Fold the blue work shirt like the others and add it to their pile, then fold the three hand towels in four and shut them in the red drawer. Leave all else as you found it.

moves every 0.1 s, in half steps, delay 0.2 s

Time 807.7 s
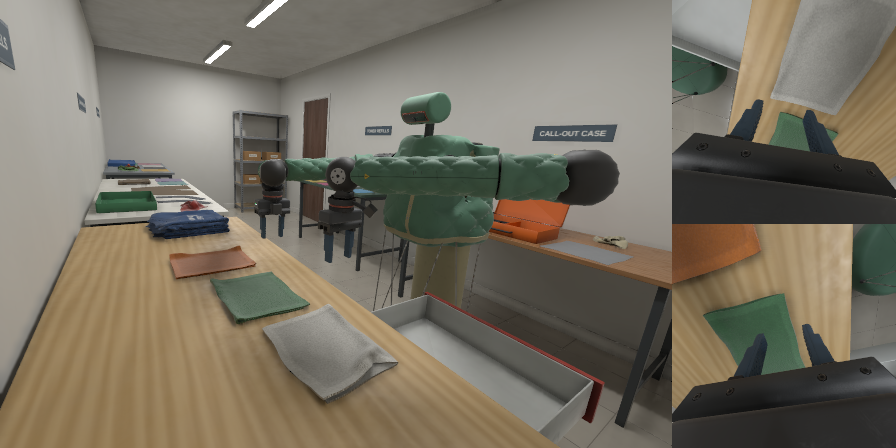C513 R449574511500600500586500552050e431525637 L505567446500600500425500434057e628502415

B520495493
B514496494
B508497497
hold
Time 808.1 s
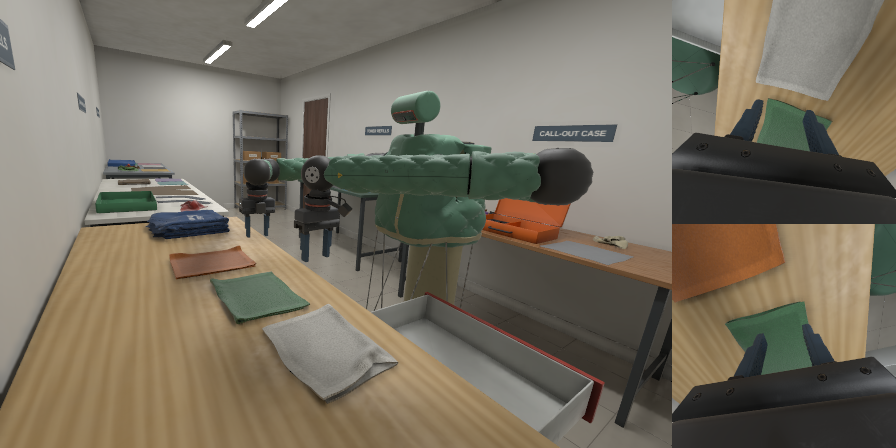C513 R436574512500600500587500550050e422525638 L491567445500600500424500436057e614502411

hold
hold
hold
hold
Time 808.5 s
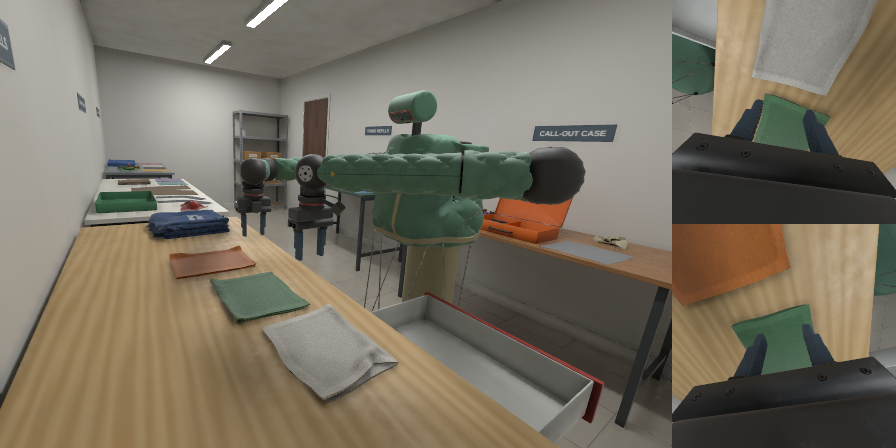C513 R434573513499600500587501549050e420525639 L489566446500600500423500436057e611502411

hold
hold
hold
R499498506 L497498508
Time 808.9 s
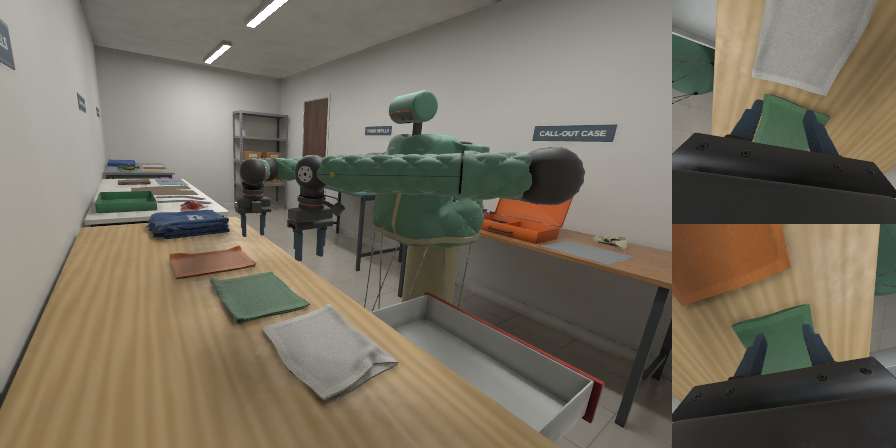C513 R434574513500600500587500549050e420525638 L488567445500600500423500436057e610502411

R493500509 L489500513
R485504515 L476504524
R476506518 L463508533500502500500
R467508525500498500500 L449512545
